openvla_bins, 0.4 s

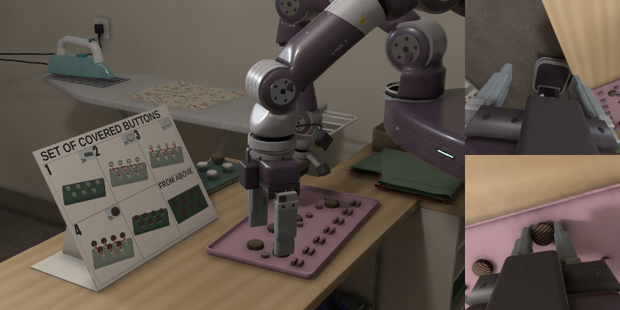R 127 112 1810, -20 88 44, 55 -27 79, 37. L 57 114 1084, 0 94 33, -33 -31 89, 94. Base. Camera 1503, 0 -94 -33

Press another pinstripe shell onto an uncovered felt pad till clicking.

113 83 128 130 130 129 74 128 128 128 128 128 128 255 128 128 128
